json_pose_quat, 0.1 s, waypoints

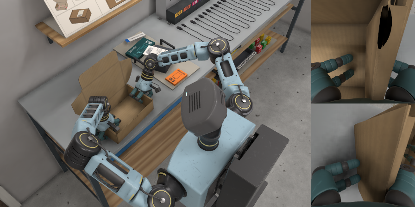R 513 -141 8, 0 48 -87, -2 87 48, 11, tips 19 -13 106, 19 14 107, -19 14 108, -19 -13 106. L 506 80 -3, 0 -2 -100, -2 100 -2, 37, tips 19 26 111, 19 -27 111, -19 -27 111, -19 26 111. Base. Camera -169 466 1122, 43 -46 -78, -76 -65 -3
{"right": {"position": [0.513, -0.141, 0.008], "rotation": [0.001, -0.012, 0.968, 0.250], "gripper": 0.011, "thumb": [0.019, -0.013, 0.106], "index": [0.019, 0.014, 0.107], "middle": [-0.019, 0.014, 0.108], "ring": [-0.019, -0.013, 0.106]}, "left": {"position": [0.506, 0.080, -0.003], "rotation": [0.002, -0.010, 1.000, -0.010], "gripper": 0.037, "thumb": [0.019, 0.026, 0.111], "index": [0.019, -0.027, 0.111], "middle": [-0.019, -0.027, 0.111], "ring": [-0.019, 0.026, 0.111]}, "base": [0.000, 0.000, 0.000]}

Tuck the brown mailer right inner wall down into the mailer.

{"right": {"position": [0.514, -0.140, 0.014], "rotation": [-0.004, -0.012, 0.963, 0.269], "gripper": 0.012, "thumb": [0.019, -0.014, 0.106], "index": [0.019, 0.015, 0.107], "middle": [-0.019, 0.015, 0.108], "ring": [-0.019, -0.014, 0.106]}, "left": {"position": [0.505, 0.080, -0.007], "rotation": [-0.001, -0.007, 1.000, -0.011], "gripper": 0.040, "index": [0.019, -0.032, 0.114], "middle": [-0.019, -0.034, 0.115], "ring": [-0.019, 0.027, 0.111]}, "base": [0.000, 0.001, 0.000]}
